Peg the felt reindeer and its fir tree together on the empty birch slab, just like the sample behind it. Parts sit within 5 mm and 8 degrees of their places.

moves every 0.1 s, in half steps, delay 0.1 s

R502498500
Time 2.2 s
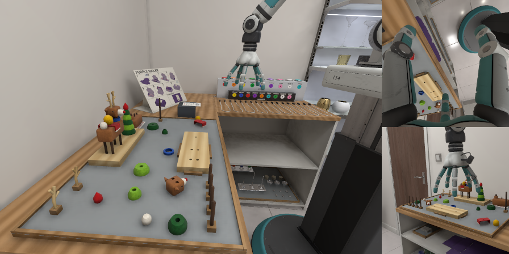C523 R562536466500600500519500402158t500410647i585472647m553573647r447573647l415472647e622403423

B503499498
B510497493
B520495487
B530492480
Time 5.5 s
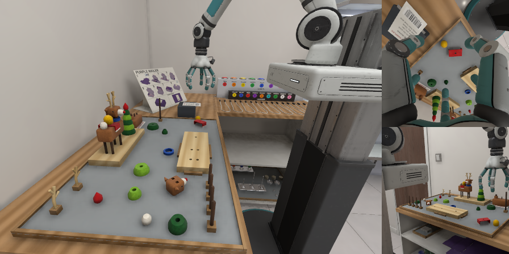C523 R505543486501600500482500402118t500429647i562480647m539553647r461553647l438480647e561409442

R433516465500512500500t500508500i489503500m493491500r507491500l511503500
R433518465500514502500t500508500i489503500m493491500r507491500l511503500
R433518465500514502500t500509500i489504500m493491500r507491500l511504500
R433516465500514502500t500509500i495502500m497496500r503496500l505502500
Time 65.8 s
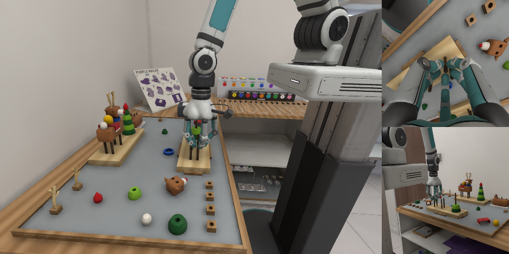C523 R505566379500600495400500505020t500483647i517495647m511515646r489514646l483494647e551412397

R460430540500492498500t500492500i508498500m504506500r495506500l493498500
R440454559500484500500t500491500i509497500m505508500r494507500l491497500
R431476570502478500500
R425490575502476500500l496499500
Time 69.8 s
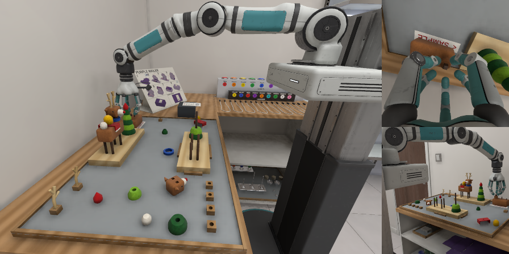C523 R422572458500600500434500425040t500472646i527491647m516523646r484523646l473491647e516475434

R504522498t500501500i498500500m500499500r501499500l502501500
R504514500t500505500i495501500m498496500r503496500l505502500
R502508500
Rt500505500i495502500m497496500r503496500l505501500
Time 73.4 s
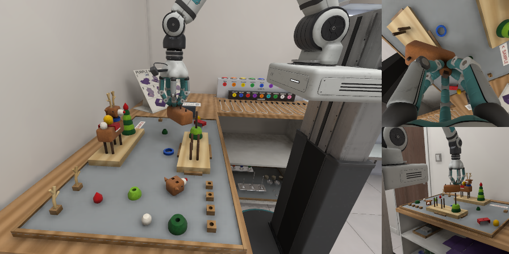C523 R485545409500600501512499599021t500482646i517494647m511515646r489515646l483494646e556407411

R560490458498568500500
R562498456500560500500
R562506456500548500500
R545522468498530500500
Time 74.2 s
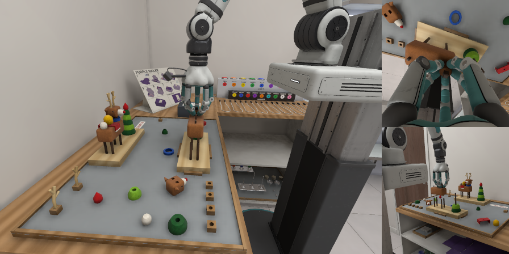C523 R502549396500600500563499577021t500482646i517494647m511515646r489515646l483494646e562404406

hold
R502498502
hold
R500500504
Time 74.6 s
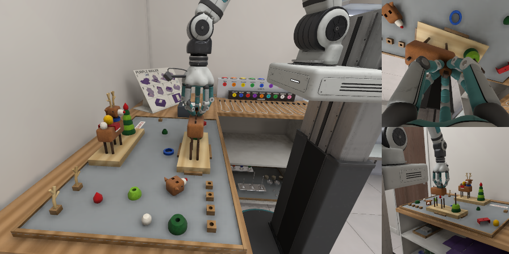C523 R503549396500600500563500577021t500482646i517494647m511515646r489515646l483494646e562404406

hold
hold
hold
R506512503500498502500
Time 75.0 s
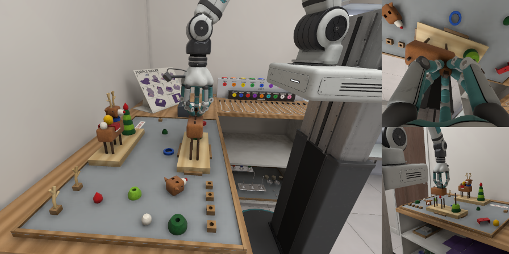C523 R502549396500600500563500577021t500482646i517494647m511515646r489515646l483494646e561404406

R506526503
R504526502498498502500
R502516502
R502510502
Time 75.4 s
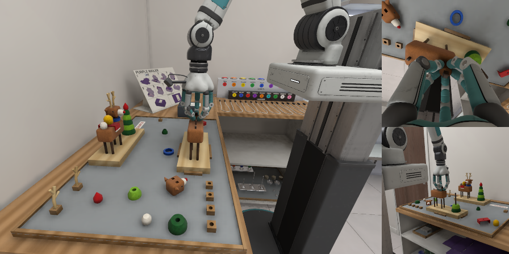C523 R502554396499600499562501578021t500482646i517494647m511515646r489515646l483494646e558406406

R504512502
R502516502
R502518502
R502512502
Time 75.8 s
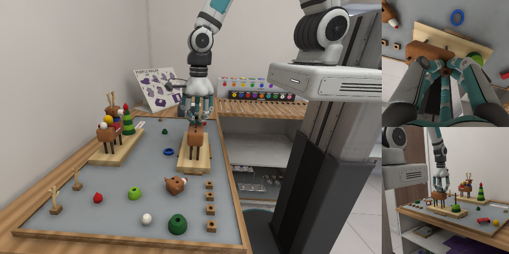C523 R503557396499600499562501578021t500482646i517494647m511515646r489515646l483494646e556407405

hold
hold
hold
Rt500510495i486506492m492488492r509489493l514504492
Rt500503499i495502498m497496498r503496498l505502498
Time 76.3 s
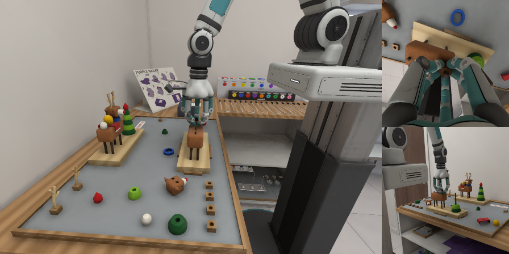C523 R503559396499600499562501578021t500482646i517494647m511515646r489515646l483494646e554408405

Rt500499500i500499500m500501500r499500500l499500500
hold
Rt500499499i500500499m500500499r500500499
Ri501500499m500500499r500501499l500500499
Rt500497500i503499500m502502500r499503500l498499500
Rt500494500i507498500m504505500r496506500l493498500
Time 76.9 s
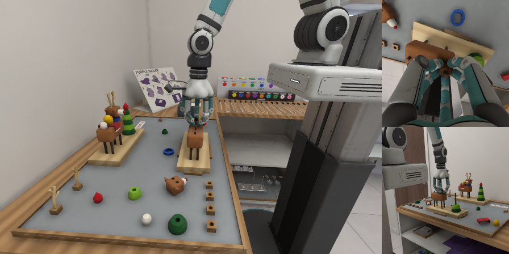C523 R503559396499600499562501578025t500480646i520494647m512517646r488516646l481494647e554408405

Ri506498500r497505500l493498500
Ri503499500m502503500r498503500l496499500
R502494502
R502478502
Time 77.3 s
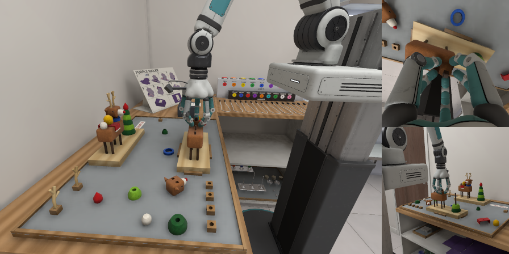C523 R503559396499600499562501578036t500474646i525492647m515521646r485521646l475492647e554408405

R502458504t500497501i502499500m501502501r499502501l498499500
R504444520500494500500t500494501i506498500m503505501r496505501l494498500
R508444541500484500500t500491500i509497500m505507500r495507500l491497500
R513466570500464500500t500490500i510497500m507509500r493509500l489497500
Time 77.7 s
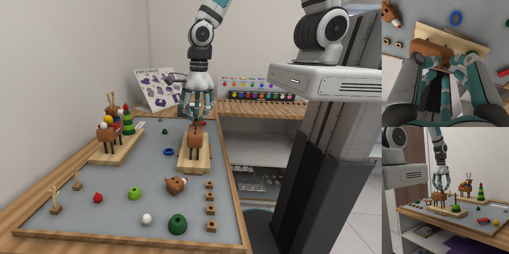C523 R503551398499600499561501579041t500471647i527491647m516523647r484523647l474491647e560404407

R515490594502448500500t500489500i511497500m507509500r493509500l489497500
R516506604502440500500t500489500i511496500m507510500r493510500l489497500
R518512604500436500500t500489500i511496500m507509500r493509500l489496500
R518516604502434500500
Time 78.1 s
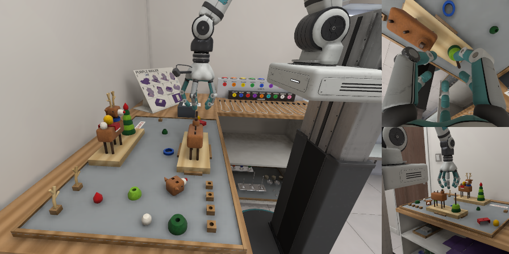C523 R505547416499600499531501595067t500458647i539487647m524533647r476533647l461488647e565402414

R518516604502434500500
R518518602502436500500
R516518602502436500500i501500500
R516520602502436500500
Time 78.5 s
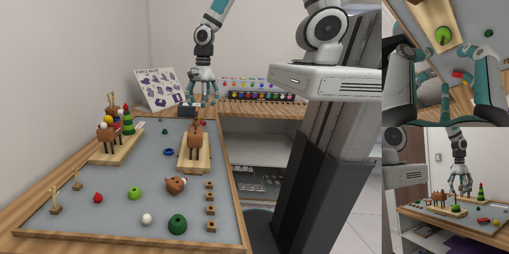C523 R509551438500600499483501599081t500451647i546485647m529539647r471539647l454485647e563404423

R516524602502436500500
R517530600502436500500
R515538594502440500500
R513556572502456500500
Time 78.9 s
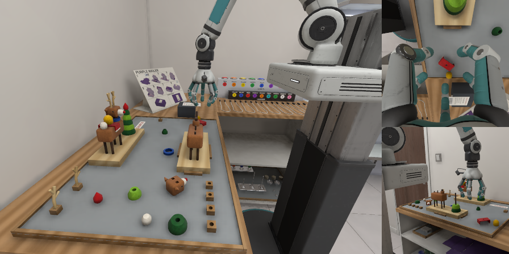C523 R512558462500600499436501576082t500451647i547485647m529539647r471539647l453485647e558410438

R510576547502476500500
R506582523502490500500
R503578506
R502564498
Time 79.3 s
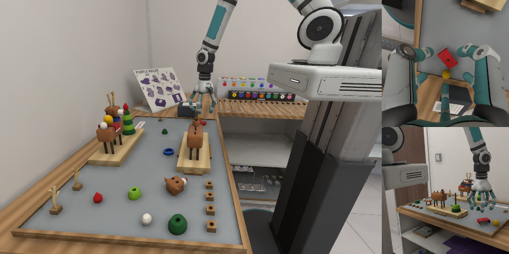C523 R513572471500600499424501565082t500451647i547485647m529539647r471539647l453485647e551418446

R502546498
R502524498
hold
hold
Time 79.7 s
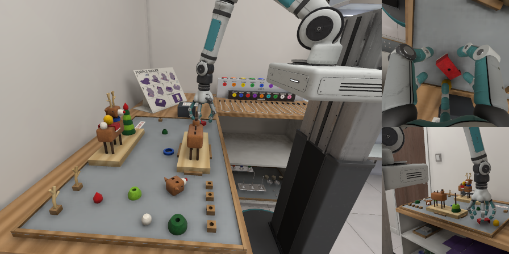C523 R514583471500600500424500565082t500451647i547485647m529539647r471539647l453485647e545425450

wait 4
R502498498
hold
hold
hold
R502506500
R502516500
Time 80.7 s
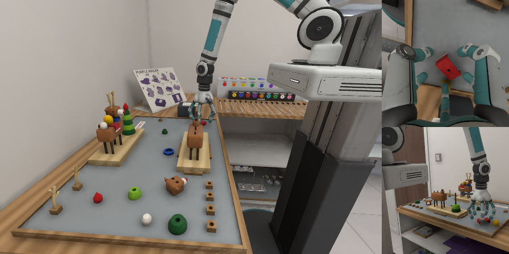C523 R514583471500600500424500565082t500451647i547485647m529539647r471539647l453485647e545426450

R502518500502500500500
R502514500t500502500i498501500m499498500r501499500l502501500
R500508498t500505500i495502500m497496500r503496500l505502500
R502506498t500505500
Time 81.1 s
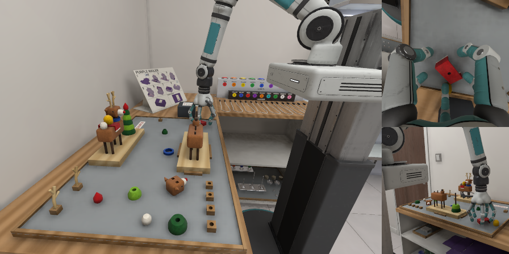C523 R514586471500600500424500565081t500451647i546485647m529539647r471539647l453485647e543428451

R502502500t500505500i495502500m497496500r503496500l505502500
Rt500505500i495502500m497496500r503496500l505502500
Rt500505500i495502500m497496500r503496500l505502500
Rt500505500i495501500m497496500r503496500l505501500
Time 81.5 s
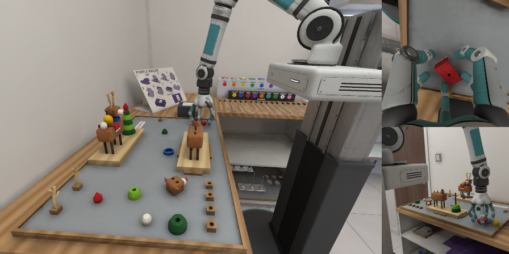C523 R513587471500600501424500565069t500458647i541487647m525534647r475535647l459487647e543429451

Rt500505500i495501500m497496500r503496500l505501500
Rt500505500i495501500m499500500r500501500l505501500
Rt500505500i495502500l505502500
Rt500505500i495502500r500502500l505502500
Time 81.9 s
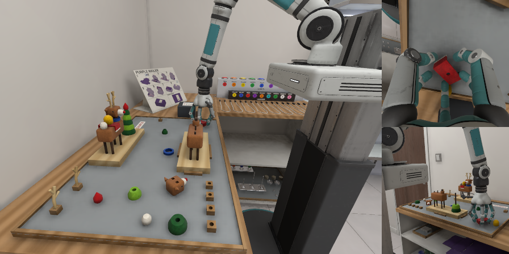C523 R513587471500600501424500565060t500464647i535489647m524531647r476531647l465488647e543429451

Rt500505500i495502500l505502500
Rt500505500i495502500l505502500
Rt500505500i495502500l505502500
Rt500505500i495502500l505502500
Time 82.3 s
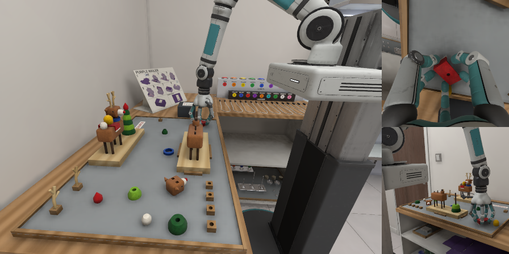C523 R513587471500600501424500565058t500471647i528491647m524532647r475533647l471491647e543429451

Rt500505500i495501500l505502500
R502496498t500505500i494501500l505501500
R502478498t500503500i494501500l506501500
R502454500t500501499i498500499m499499499r501499499l502500499
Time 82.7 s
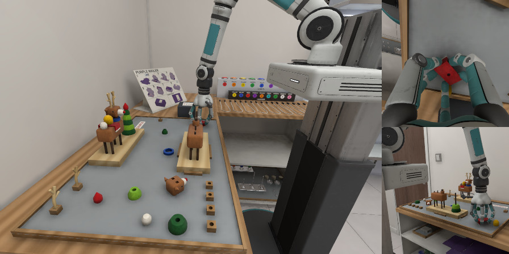C523 R514587471500600501424500565055t500476647i524492647m524533647r475533647l475492647e543428451

R502430500t500505497i493502496m495493497r505494497l507502496
R502414500t500509496i488504493m491488496r509489496l513504493
R500400500t500512495i484505492m489486495r510486495l517505492
R500396496m490488495r510488496l516504492
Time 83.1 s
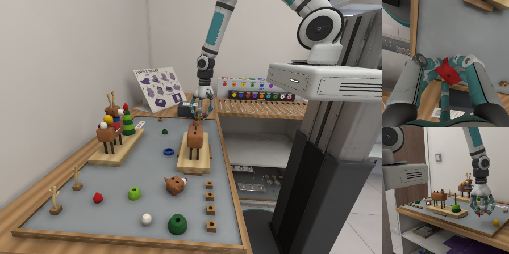C523 R513573471500600501424499565051t500477646i522493646m523530646r477531646l477494647e550419446

R500404476498496500500t500510495r509490496l516503492
R497422449498492498500i484501492m490494496r510494497l517500492
R493446423500484498500t500507496i484500492
R493468403500478500500
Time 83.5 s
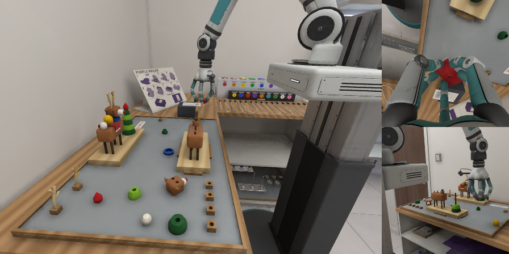C523 R513553466500600500422500563043t500481645i522496646m522525645r477527645l477496646e562407436

R492482395500476500500i483498492m489496497r511495496l517498492
R490488395498474500500
R490492395498474500500i484497493m489497497r512496497l517497493
R492494395498476500500
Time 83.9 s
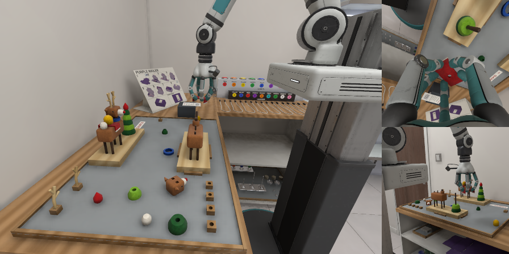C523 R511548444500600501412500548043t500481645i522495646m522526645r477527645l477495646e566402424

R492494395498476502500i483497492m488497497l517497492
R492494393498474502500
R492494393498474500500i483497492m487498497r513497496l518497492
R490494395498476500500
